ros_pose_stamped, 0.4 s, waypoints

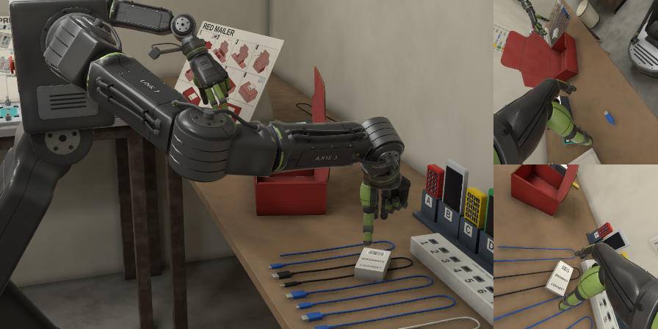R 524 -374 895, 0 1 -100, 59 80 0, 96, tips 15 -12 123, 24 102 125, 7 106 125, -10 40 66, -21 39 60. L 412 347 928, 28 11 -95, -14 99 7, 96, tips 16 12 123, 24 -104 125, 6 -106 125, -10 -40 66, -21 -39 59. Base. Camera -49 -1480 1471, 27 90 -35, 96 -29 -1
right_pose: {position: {x: 0.5243, y: -0.3738, z: 0.8945}, orientation: {x: -0.313, y: -0.950, z: -0.003, w: 0.002}}
right_gripper: {position: 0.0960}
right_thumb: {thumb_x: 0.0151, thumb_y: -0.0122, thumb_z: 0.1230}
right_index: {index_x: 0.0237, index_y: 0.1024, index_z: 0.1254}
right_middle: {middle_x: 0.0066, middle_y: 0.1057, middle_z: 0.1251}
right_ring: {ring_x: -0.0097, ring_y: 0.0404, ring_z: 0.0660}
right_little: {little_x: -0.0211, little_y: 0.0393, little_z: 0.0598}
left_pose: {position: {x: 0.4121, y: 0.3467, z: 0.9284}, orientation: {x: -0.062, y: 0.987, z: 0.045, w: 0.143}}
left_gripper: {position: 0.0960}
left_thumb: {thumb_x: 0.0157, thumb_y: 0.0124, thumb_z: 0.1226}
left_index: {index_x: 0.0237, index_y: -0.1042, index_z: 0.1249}
left_middle: {middle_x: 0.0062, middle_y: -0.1060, middle_z: 0.1251}
left_ring: {ring_x: -0.0101, ring_y: -0.0404, ring_z: 0.0663}
left_little: {little_x: -0.0213, little_y: -0.0386, little_z: 0.0593}
base: {forward: 0.0000, left: 0.0000, turn_left: 0.000}

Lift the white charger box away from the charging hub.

right_pose: {position: {x: 0.5248, y: -0.3715, z: 0.8788}, orientation: {x: -0.313, y: -0.950, z: -0.003, w: 0.002}}
right_thumb: {thumb_x: 0.0155, thumb_y: -0.0119, thumb_z: 0.1232}
right_index: {index_x: 0.0239, index_y: 0.1054, index_z: 0.1244}
right_middle: {middle_x: 0.0066, middle_y: 0.1055, middle_z: 0.1254}
right_ring: {ring_x: -0.0098, ring_y: 0.0404, ring_z: 0.0660}
right_little: {little_x: -0.0207, little_y: 0.0390, little_z: 0.0596}
left_pose: {position: {x: 0.4123, y: 0.3466, z: 0.9284}, orientation: {x: -0.062, y: 0.987, z: 0.045, w: 0.143}}
left_thumb: {thumb_x: 0.0156, thumb_y: 0.0125, thumb_z: 0.1225}
left_index: {index_x: 0.0240, index_y: -0.1055, index_z: 0.1242}
left_middle: {middle_x: 0.0063, middle_y: -0.1062, middle_z: 0.1251}
left_ring: {ring_x: -0.0102, ring_y: -0.0405, ring_z: 0.0662}
left_little: {little_x: -0.0209, little_y: -0.0385, little_z: 0.0593}
